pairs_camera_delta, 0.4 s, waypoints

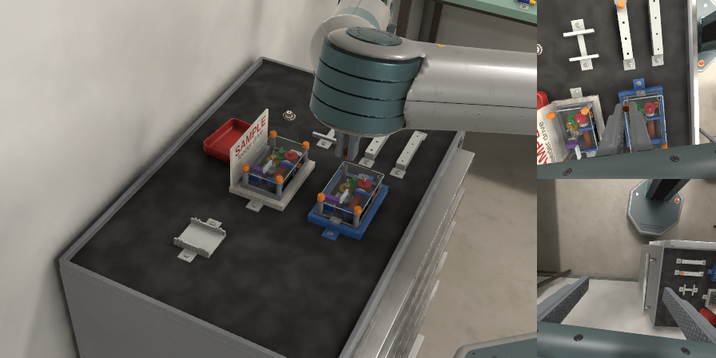R 418 -549 1318, -3 75 66, -53 55 -65, 128. L 133 -50 1250, -3 75 66, 89 32 -32, 10. Base. Camera 858, 3 -75 -66

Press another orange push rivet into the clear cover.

R: position x=+0 y=+0 z=+0 rotation rx=+0.0 ry=+0.0 rz=+0.0 | L: position x=+0 y=+3 z=+3 grip=-10 | base forward=+0 left=+0 turn_left=+0.0
